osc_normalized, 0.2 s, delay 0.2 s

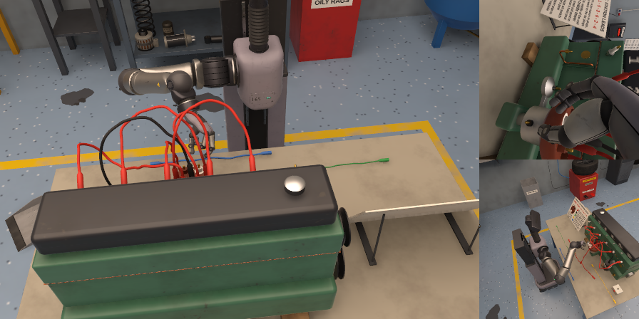R 460 -231 238, 47 -31 -82, 54 84 -1, 27, tips 13 20 105, 20 59 105, 5 59 105, -8 34 56. Base. Camera 1331 -174 1102, -69 5 -72, 11 99 -4

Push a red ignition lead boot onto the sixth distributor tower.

[-0.194, -0.119, -0.175, -0.009, 0.011, 0.168, 0.35, 0.000, 0.000, 0.000, 0.000, 0.000, 0.000, 0.000, 0.000, 0.000, 0.000, 0.000, 0.000, 0.000, 0.000, 0.000]
